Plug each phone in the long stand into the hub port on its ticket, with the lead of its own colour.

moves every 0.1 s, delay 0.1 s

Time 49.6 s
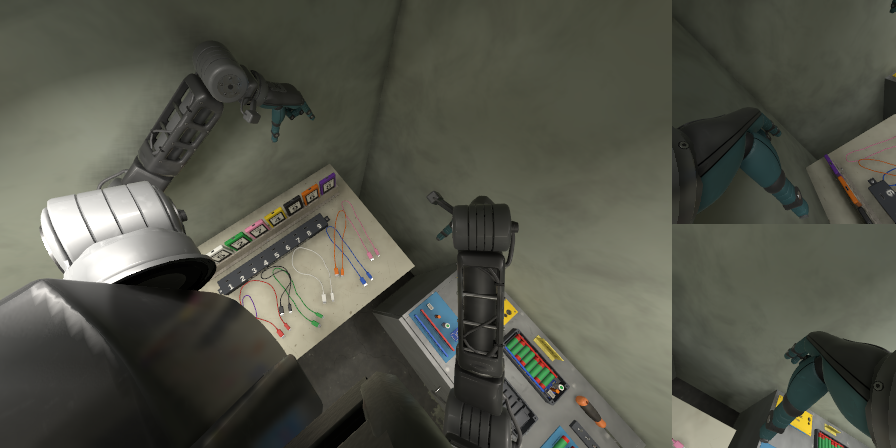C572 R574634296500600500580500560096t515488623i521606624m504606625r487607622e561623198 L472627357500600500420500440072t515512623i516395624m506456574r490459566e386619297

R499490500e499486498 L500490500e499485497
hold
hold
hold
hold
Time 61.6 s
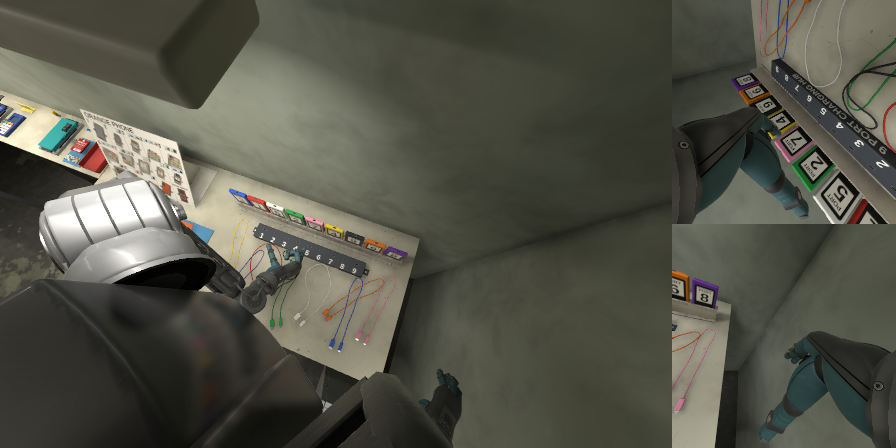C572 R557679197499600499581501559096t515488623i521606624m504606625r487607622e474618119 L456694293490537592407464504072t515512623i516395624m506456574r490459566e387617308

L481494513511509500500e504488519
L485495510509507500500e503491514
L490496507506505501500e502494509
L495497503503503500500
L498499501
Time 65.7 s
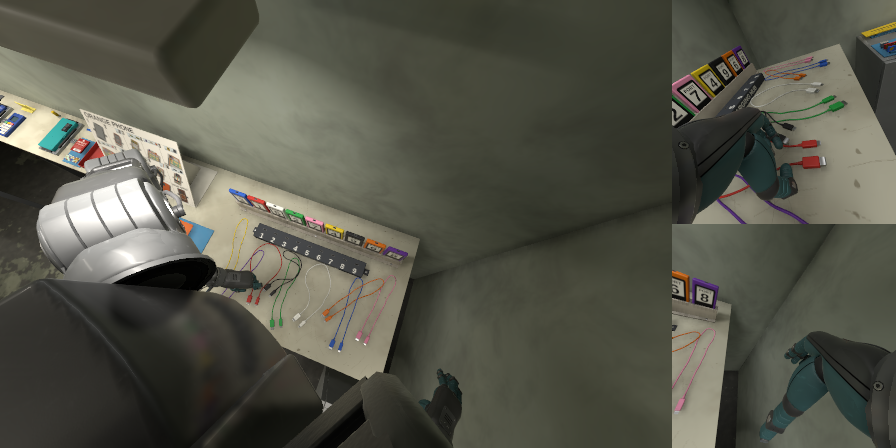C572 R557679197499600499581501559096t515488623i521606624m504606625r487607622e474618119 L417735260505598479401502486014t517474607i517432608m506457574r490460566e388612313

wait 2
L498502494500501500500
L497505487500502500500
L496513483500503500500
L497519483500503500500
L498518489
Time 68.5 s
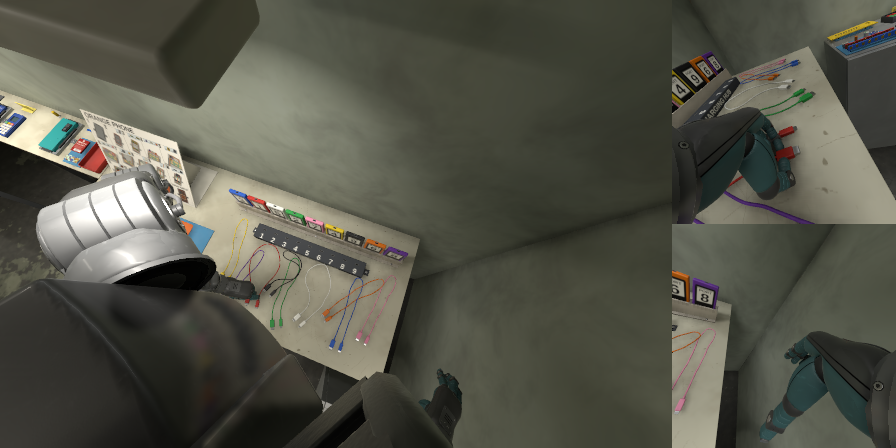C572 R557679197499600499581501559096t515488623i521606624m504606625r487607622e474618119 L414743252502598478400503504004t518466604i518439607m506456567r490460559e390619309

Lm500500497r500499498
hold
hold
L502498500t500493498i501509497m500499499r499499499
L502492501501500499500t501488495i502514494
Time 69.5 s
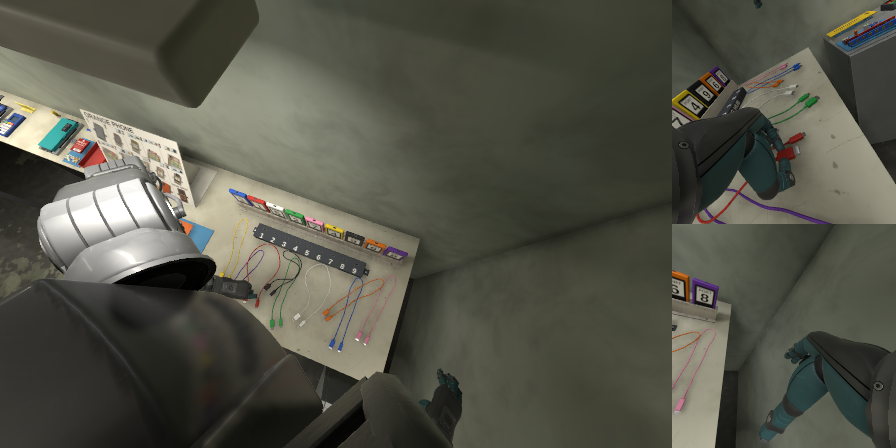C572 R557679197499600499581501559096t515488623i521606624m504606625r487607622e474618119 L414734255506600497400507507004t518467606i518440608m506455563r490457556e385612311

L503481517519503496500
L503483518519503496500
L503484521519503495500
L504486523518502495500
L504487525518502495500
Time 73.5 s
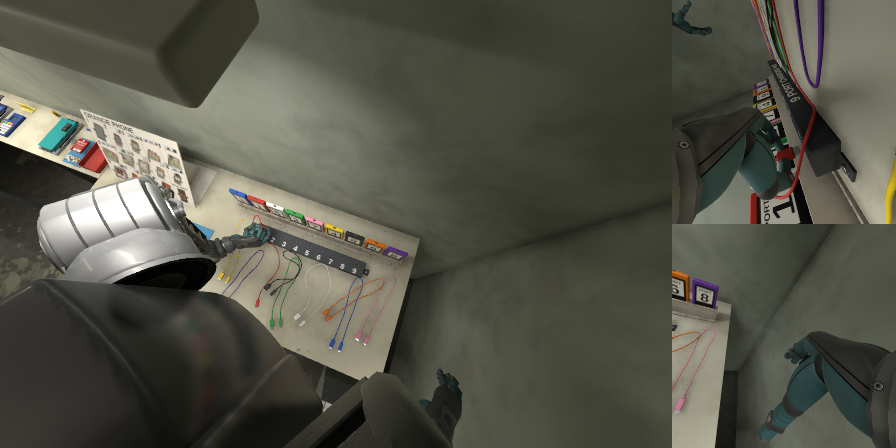C572 R557679197499600499581501559096t515488623i521606624m504606625r487607622e474618119 L428726322542527587410506542004t518467606i518440608m506455563r490457556e392624303

L500504500
L500504499
hold
L499502499
Lt501491496i502509495
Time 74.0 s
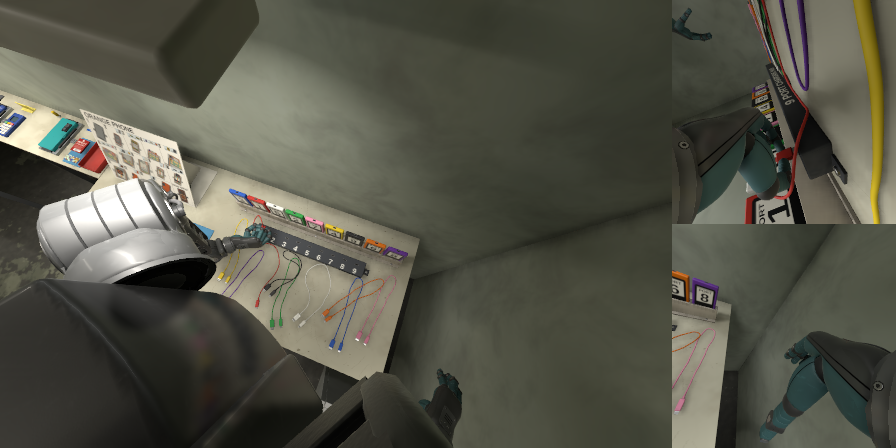C572 R557679197499600499581501559096t515488623i521606624m504606625r487607622e474618119 L428728322542527587410506542004t517467606i518440608m506455563r490457556e393625302

L499501498t501490496i502511495
L498501498t502488495i503512494
Lt502487494i503513493
Lt502485492i502515491
Lt502485492i500516490
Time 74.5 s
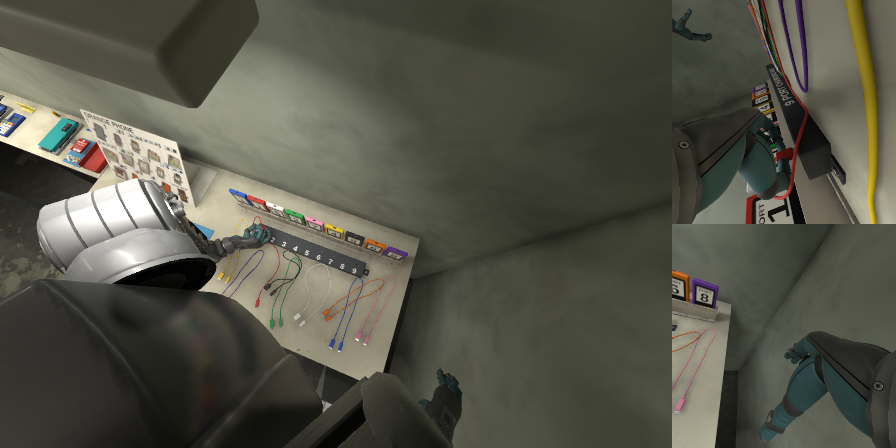C572 R557679197499600499581501559096t515488623i521606624m504606625r487607622e474618119 L428728321542527587410506542003t517466606i522440609m506455563r490457556e393626301

hold
Li494514491
hold
hold
hold
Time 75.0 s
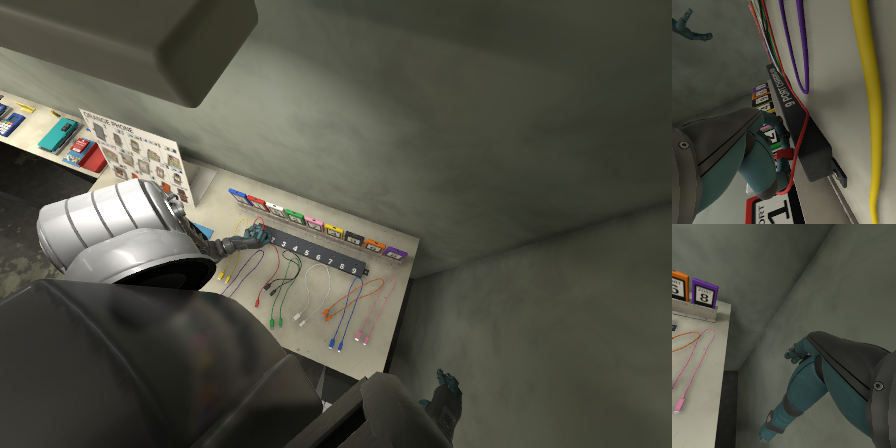C572 R557679197499600499581501559096t515488623i521606624m504606625r487607622e474618119 L428728321542527587410507542002t516465606i529441609m506455563r490457556e393626301

Lt503485492i492514491
L495502501500500501500t504479487i493519487
L495504501499499500500t505479486i494521485
L496505501497497499500t506478486i499523484
L497506501496495498500i503525482
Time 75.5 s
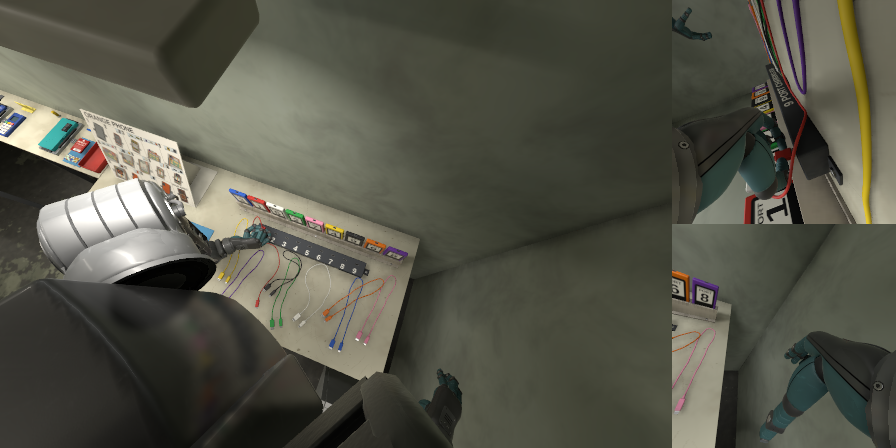C572 R557679197499600499581501559096t515488623i521606624m504606625r487607622e474618119 L427729321541528587409508541002t514464606i520439610m506455563r490457556e393627300

L497505502496494499500
L497505502496494499500
L497504502497497499500
L497504501500501500500
L497503500502505500500
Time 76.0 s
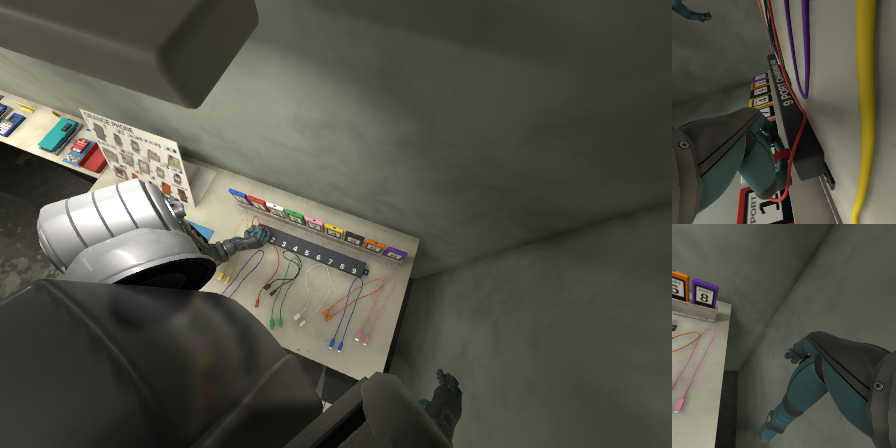C572 R557679197499600499581501559096t515488623i521606624m504606625r487607622e474618119 L426730321536532588407513534003t515465607i518438610m506455563r490457556e394627299

L497503500503506500500
L498504500501504501500
L498503501499500502500
L498503501499496501500
L497503500501494500500
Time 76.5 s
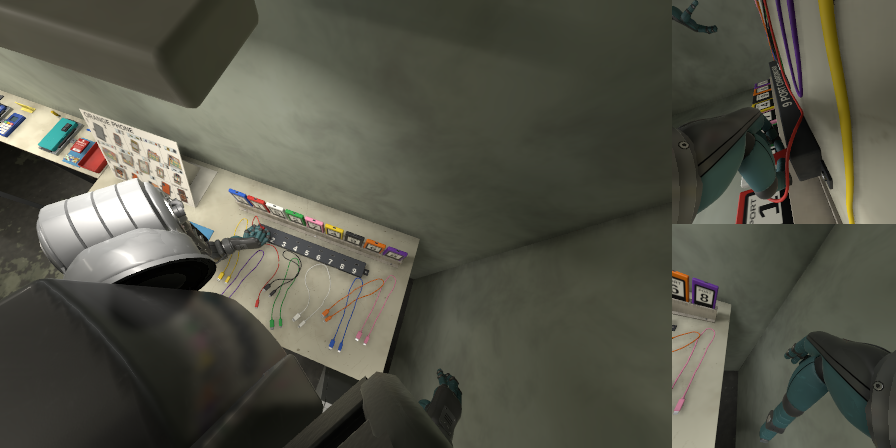C572 R557679197499600499581501559096t515488623i521606624m504606625r487607622e474618119 L427731321541531586409512539003t515465606i518438610m506455563r490457556e394628298

L497503500502496500500
hold
L497503500501501501500
hold
hold
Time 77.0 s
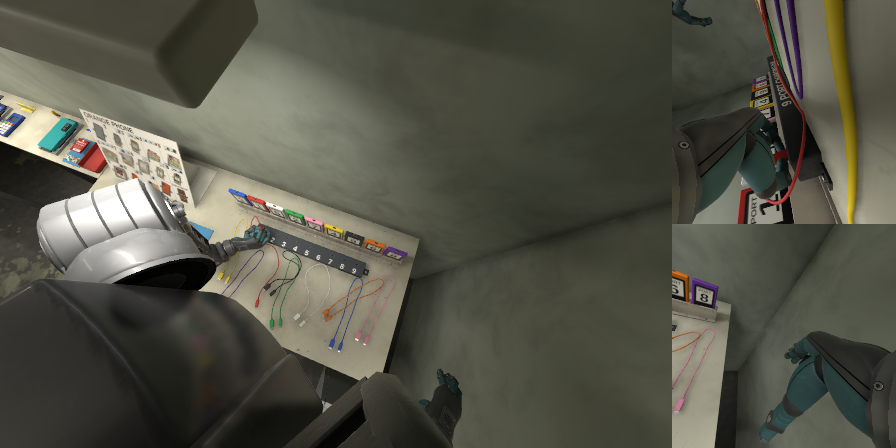C572 R557679197499600499581501559096t515488623i521606624m504606625r487607622e474618119 L427731321538528588408512536003t515465607i518438610m506455563r490457556e395629297

hold
L497503501499499501500
L497503501498498502500
L497504501498498502500
L496504501501502500500
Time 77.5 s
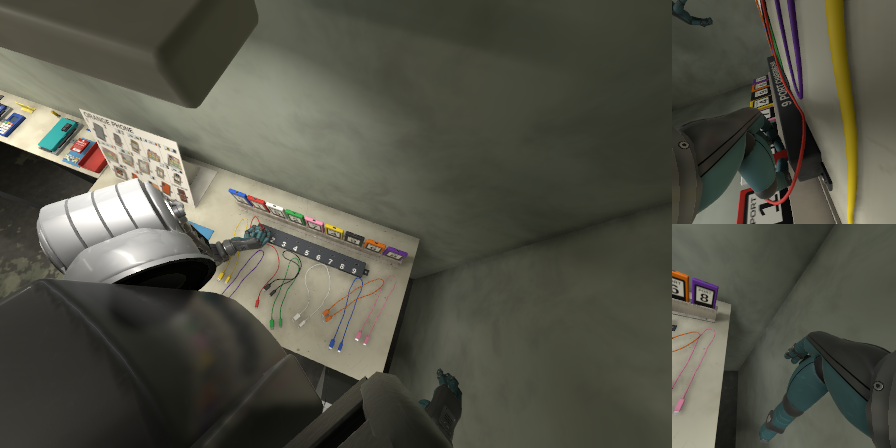C572 R557679197499600499581501559096t515488623i521606624m504606625r487607622e474618119 L427731321537530588407512535003t515465607i518438610m506455563r490457556e394628298

L496504500503504499500
L496503500502502500500
L497503500500498502500
L497503501
hold
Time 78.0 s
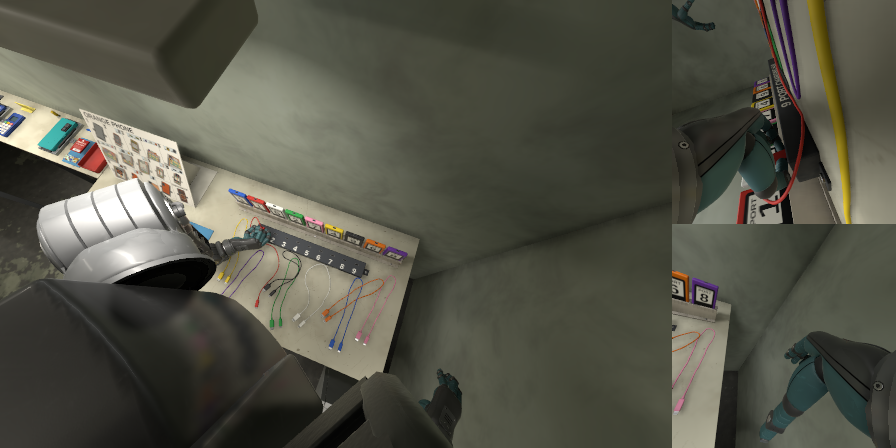C572 R557679197499600499581501559096t515488623i521606624m504606625r487607622e474618119 L427731321538529588408512536003t514464606i518438610m506455563r490457556e395629297

hold
L498500502500500500500t504485491i504518489
L497500503t501496498i501505498
L498499504t500502500i500499500
L500499503t500504500i500497500
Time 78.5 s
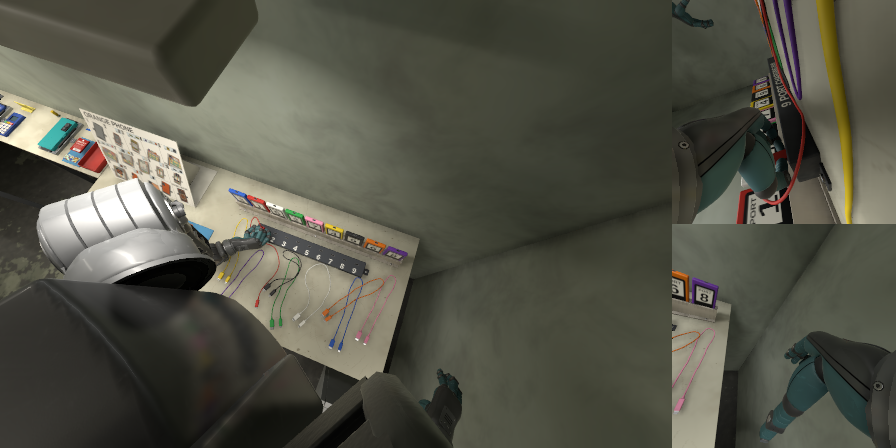C572 R557678197499600499581501559096t515488623i521606624m504606625r487607622e474618119 L426731321538529588408513536003t514464606i518437610m506455563r490457556e395629297

L500498501
L500497499t500502500
L499498498
hold
hold
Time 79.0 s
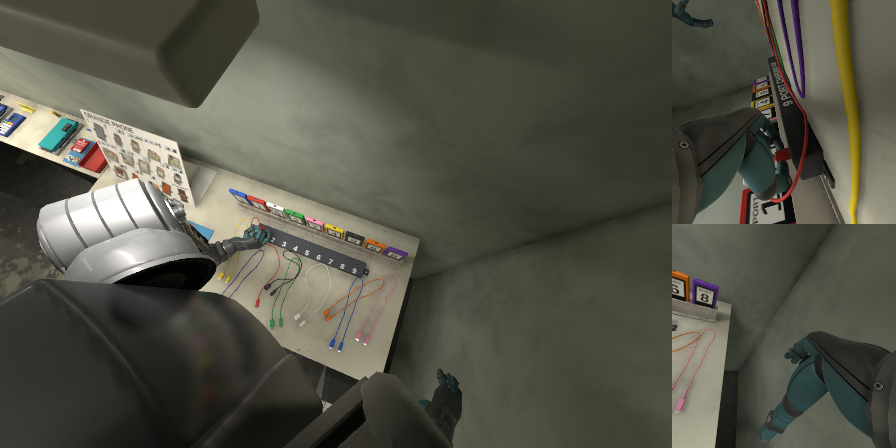C572 R557679197499600499581501559096t515488623i521606624m504606625r487607622e474618119 L426730321538529588408512536008t514468606i517435610m506455563r490457556e394628298

L499498496
L497496491500500501500
L494494486498500501500t501500500i500500499m500501503r500501502
L493492483496500501500t502501500i500501498m500501506r500502506
L494490481491499503500r500503507
L495489481486499505500t502504500i500499499m500500506r500502506
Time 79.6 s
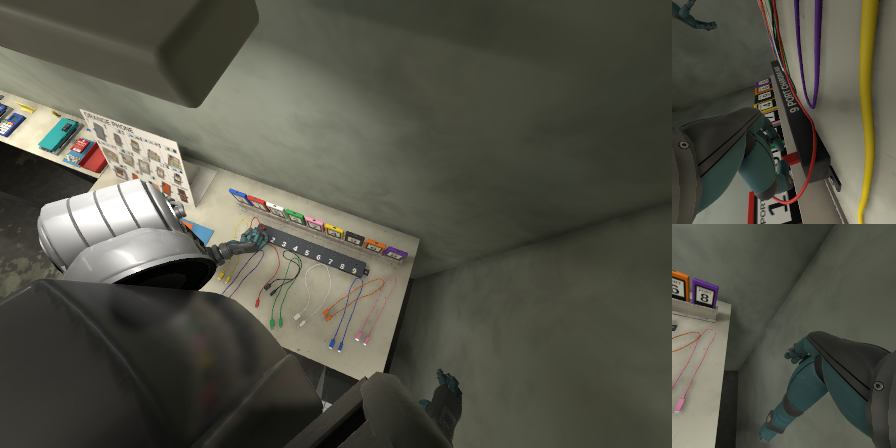C572 R557679197499600499581501559096t515488623i521606624m504606625r487607622e474618119 L424727315537533587407512535007t516468606i518436608m506456567r490459559e389623301

L496488481483500506500m500500505r500501505
L497488478481500506500m500501505
L497489475481500506500
L498490474482499506500
L499491473482499505500
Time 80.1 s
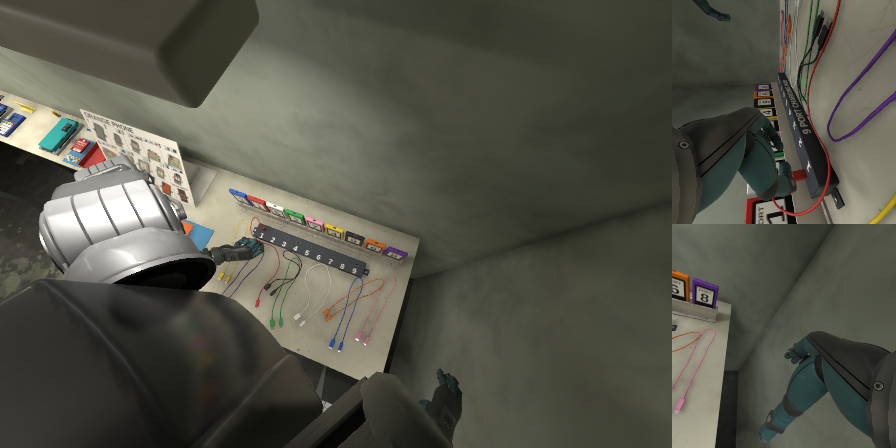C572 R557679197499600499581501559096t515488623i521606624m504606625r487607622e474618119 L422722303531562572405512530011t517472606i518434608m506457574r490460566e383609312

L500492471482500505500
L501494470482500506500
L502496469482500506500
L503498469481499506500
L504500468481499506500
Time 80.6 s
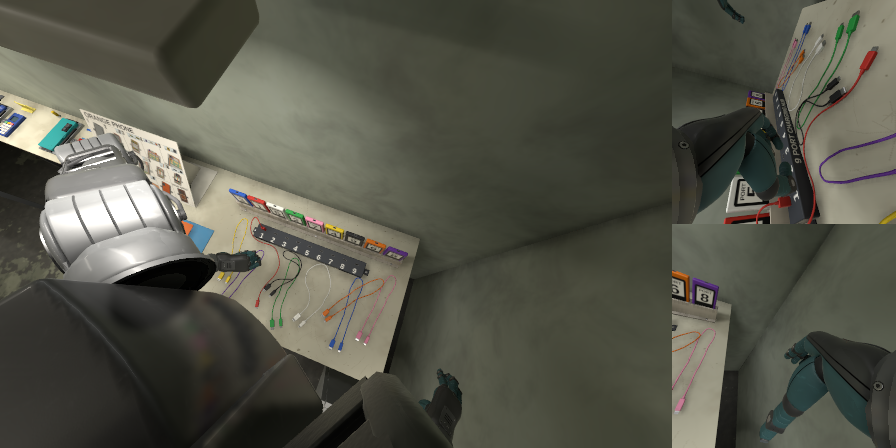C572 R557679197499600499581501559096t515488623i521606624m504606625r487607622e474618119 L421719287522584549404511526011t517472606i518434608m506457574r490460566e383602317

L505502468482500506500
L505505468482500506500
L505508470482499506500
L505510471481499506500
L506512473481499506500
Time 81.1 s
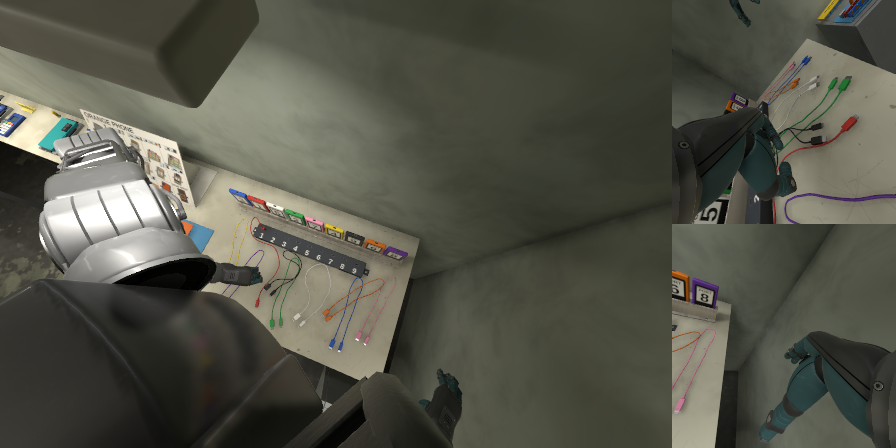C572 R557679197499600499581501559096t515488623i521606624m504606625r487607622e474618119 L423722269511597519403507521011t517472606i518434608m506457574r490460566e384603318

L506515476482500506500
L504519480483500505500
L504521484486499505500
L503521490491499503500
L502518494
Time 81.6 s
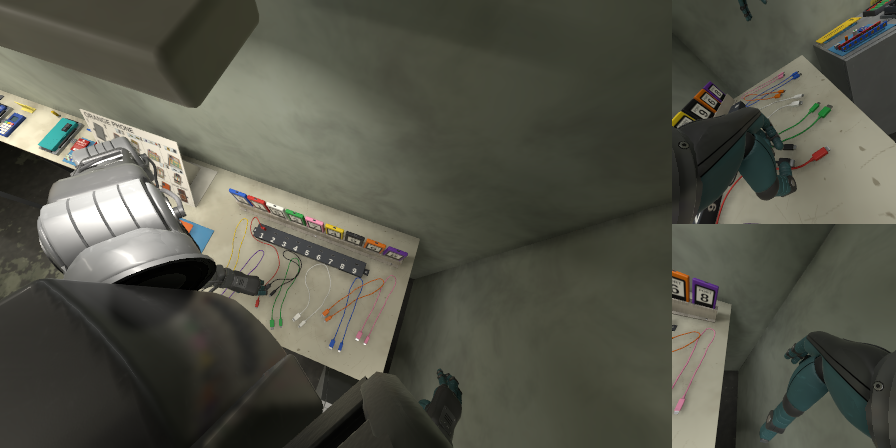C572 R557679197499600499581501559096t515488623i521606624m504606625r487607622e474618119 L425731257502600491402504519011t517472606i518434608m506457574r490460566e387610315

L500512497
hold
L500501500
hold
hold
hold
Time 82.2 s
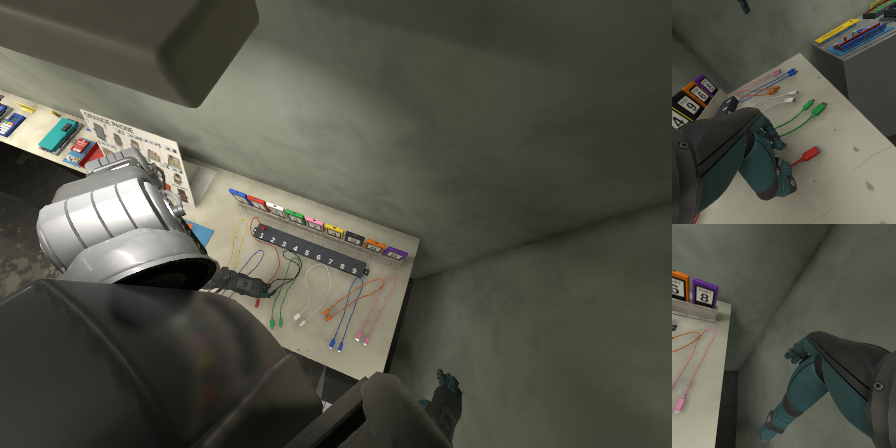C572 R557679197499600499581501559096t515488623i521606624m504606625r487607622e474618119 L425735256502599489402504519011t517472606i518434608m506457574r490460566e388612314

L498502494500499500500
L497505487500498500500
L495512482500496500500
L496518482500495500500t500495500i500505500
L497517488
L499512494i501505500
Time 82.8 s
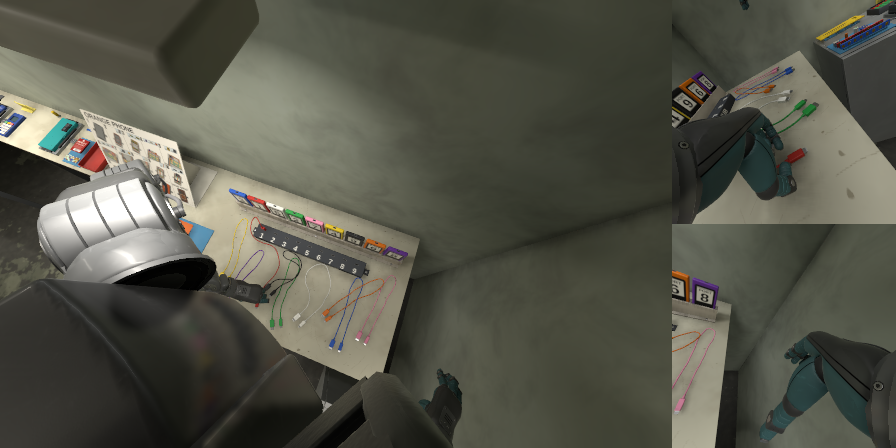C572 R557679197499600499581501559096t515488623i521606624m504606625r487607622e474618119 L424741249503599489401504513008t517470606i518436608m506457574r490460566e389619307

L500506500i501505500
Li501505500
Lt500499501i500505500
Lt501502501i500501500
Lt501499499i500502498m500500499r500500499
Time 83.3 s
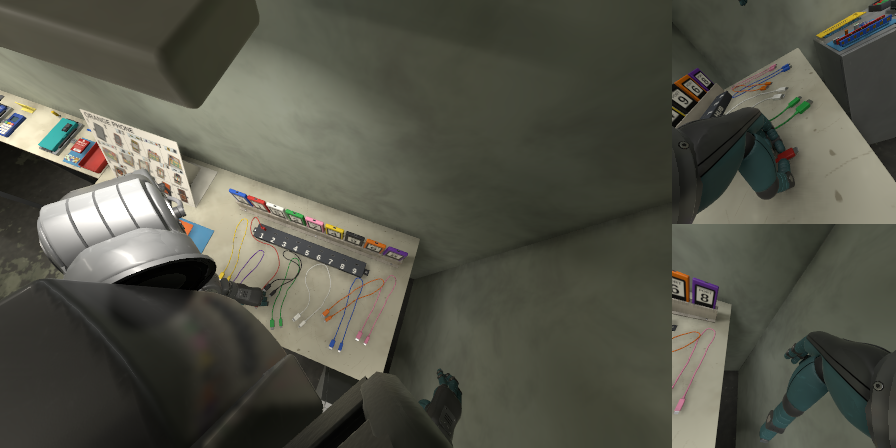C572 R557679197499600499581501559096t515488623i521606624m504606625r487607622e474618119 L424742248503599489401504513002t517467606i518443608m506457574r490460566e389620306

Lt501496498i501504497m500500497r500500497
hold
Lt501496499i501505498m500500497r500500497
Lm500500497r500500497
Lm500500497
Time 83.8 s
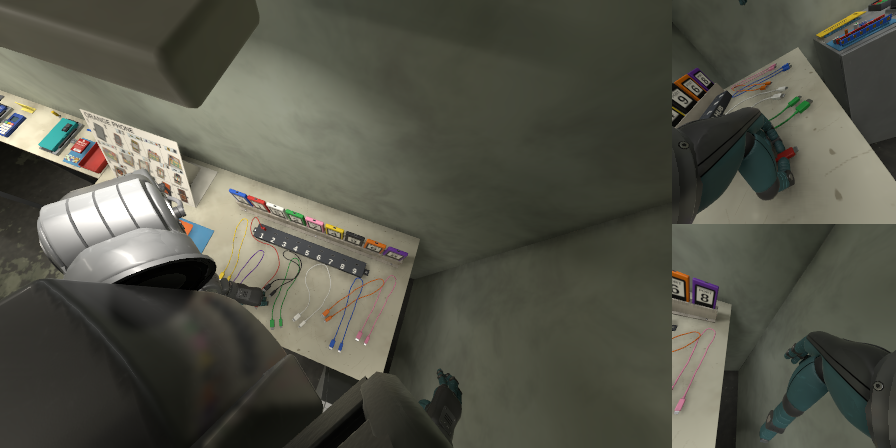C572 R557679197499600499581501559096t515488623i521606624m504606625r487607622e474618119 L424743249502599489401504513001t518466605i519442607m506457570r490460562e389620306

Lt500495498i501507497m500500497r500499497
L501496500t501490495i502511494m500500497
L501490501501500500500t502487493i503514492m500500497r500499498
L500480503504500499500t502486493m500500497r500499498
L498472505508501498500t501485492i503515491m500499498r500499498
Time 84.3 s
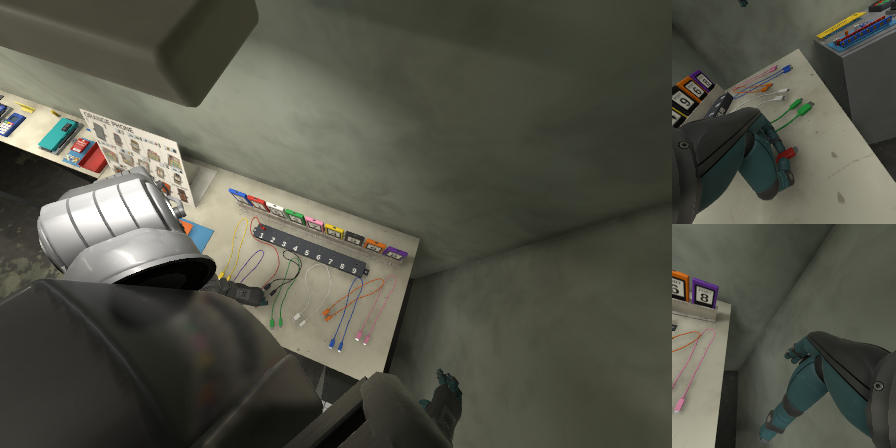C572 R557679197499600499581501559096t515488623i521606624m504606625r487607622e474618119 L424739249503600492401504513001t518466606i518443608m506457565r490459558e387617307

L497467507513502496500t501485492m500499498r500499498
L498467510516502495500r500499499
L498468513518501495500
L499470517519501495500
L498471521519502495500
